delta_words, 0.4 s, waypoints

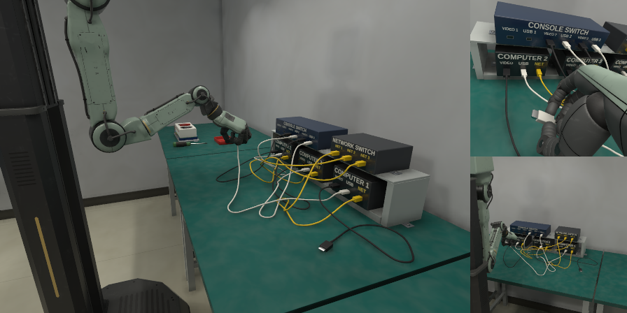R 5 287 1084, 8 93 36, 98 0 -21, 0, tips 22 42 127, 27 70 131, 8 45 114, -14 52 67. Base. Camera 1211, -1 30 95, 100 2 0

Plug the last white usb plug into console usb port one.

R right 37 up 17 away 29 cw 24t503512494i500487493m500502503r499500500 B500500500
